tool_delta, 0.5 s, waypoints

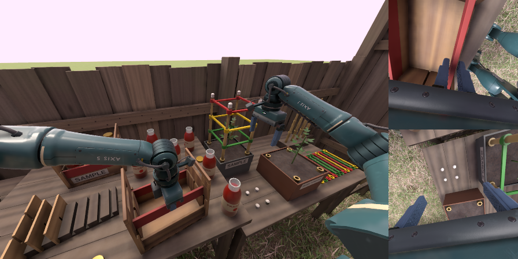R 291 300 468, 0 100 -1, -34 1 94, 110. L -75 421 246, 0 100 1, 48 1 -88, 16. Base. Camera 564, 0 50 87, 100 0 0

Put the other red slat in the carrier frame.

R500500500 L500500500500500500484 B500500500
